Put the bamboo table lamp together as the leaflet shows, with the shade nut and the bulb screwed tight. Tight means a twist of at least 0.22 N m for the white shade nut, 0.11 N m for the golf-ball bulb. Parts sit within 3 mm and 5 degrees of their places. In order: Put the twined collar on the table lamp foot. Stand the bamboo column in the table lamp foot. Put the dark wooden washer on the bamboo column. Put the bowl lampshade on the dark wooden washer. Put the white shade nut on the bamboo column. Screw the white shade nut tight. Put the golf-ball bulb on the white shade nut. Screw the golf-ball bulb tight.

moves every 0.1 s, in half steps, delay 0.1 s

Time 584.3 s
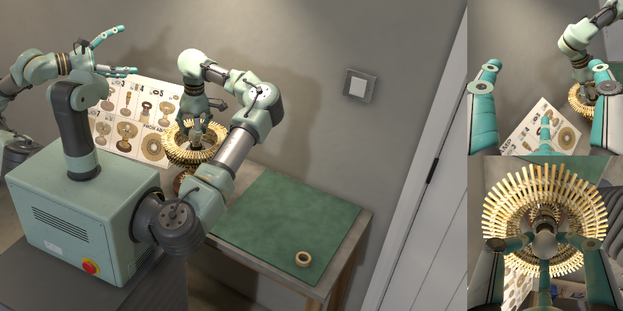C538 R473701538500600500419500442039t500472646i523514646m476512646e518641483 L424643545591507542542500409142t500582647i571459647m429459647e317682530

R500500494500668500500i492494496
R500500494500668500500t500508497e458436487
R500500494500668500500
R500500494500668500500t500509497i490493496m511494496
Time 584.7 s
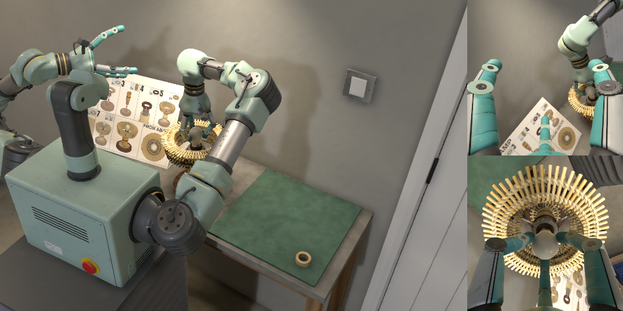C538 R473701539500600500403500524039t500473646i524514646m476513646e514631481 L424643546591507542542500409142t500582647i571459647m429459647e317682530

R500500494501666501500t500510496i489492495m512493495e461458493
R500500494501664501500i488491495m513493495e470474497
R500500494501662501500e484490501
R499500496500660500500t500510497e493502504
